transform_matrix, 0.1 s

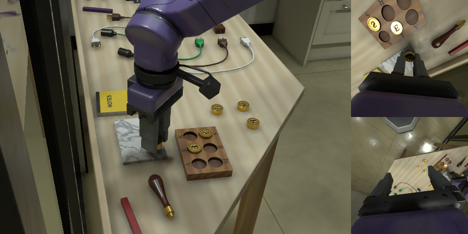R 423 25 289, 0 0 -100, 0 100 0, 94. L 616 297 40, 0 0 -100, 0 100 0, 24. Camera 334 753 504, 37 -70 -61, -86 -51 5
right matrix: -1.000 0.001 0.000 0.423 0.001 1.000 0.000 0.025 0.000 0.000 -1.000 0.289; gripper: 0.094
left matrix: -1.000 0.001 0.002 0.616 0.001 1.000 0.000 0.297 -0.002 0.000 -1.000 0.040; gripper: 0.024

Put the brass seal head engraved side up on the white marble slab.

left matrix: -1.000 0.001 0.001 0.634 0.001 1.000 0.000 0.290 -0.001 0.000 -1.000 0.062; gripper: 0.015
